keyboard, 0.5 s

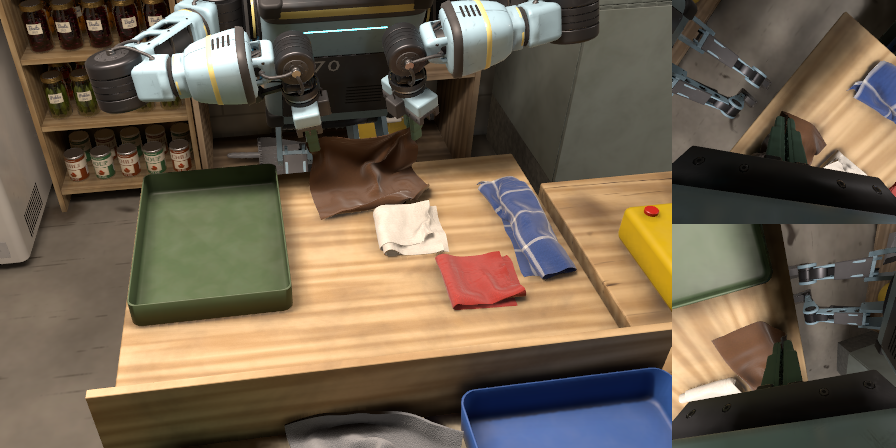R -53 733 1180, 13 97 22, -14 -20 97, 2. L 145 729 1212, 16 95 25, 58 12 -81, 2. Base. Camera 832, -1 62 78, 100 1 0

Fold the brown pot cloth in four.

R> d2 r2 s7 i1 L> d5 r1 s10 i4 e19 j3 x2
